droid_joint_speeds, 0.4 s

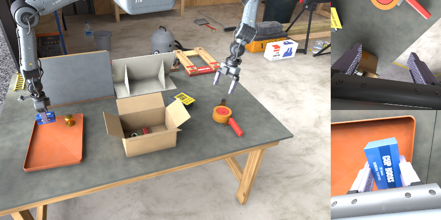R joints 24 77 -122 74 8 4 13, 36 -635 83, 0 0 -100, -99 10 0, 50. L joints 59 60 -88 105 -57 -11 51, 414 260 268, 6 -25 -97, 97 23 0, 94. Torso joints 682. Base. Camera 1311 -503 999, -71 34 -62, 42 91 1

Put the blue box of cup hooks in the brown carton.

[0.28, 0.35, 0.13, 0.71, -0.39, -0.37, -0.21, 0.52, 0.00, 0.00, 0.00, 0.00, 0.00, 0.00, 0.00, 0.00, 0.000, 0.000, 0.000, 0.000]
